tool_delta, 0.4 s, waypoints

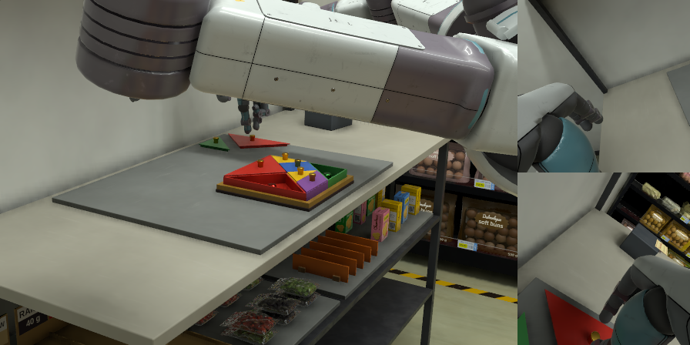R -9 481 2011, 0 100 -1, 52 1 85, 13, tips 21 34 153, 23 81 155, 9 54 93. L -125 224 1170, 0 100 0, 99 0 -17, 119, tips 22 14 152, 30 -130 154, 6 -130 154. Camera 549, 1 30 96, 100 -2 0

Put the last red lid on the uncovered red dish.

R498500525499500500501t500500500i500500500m500500500 L500501500
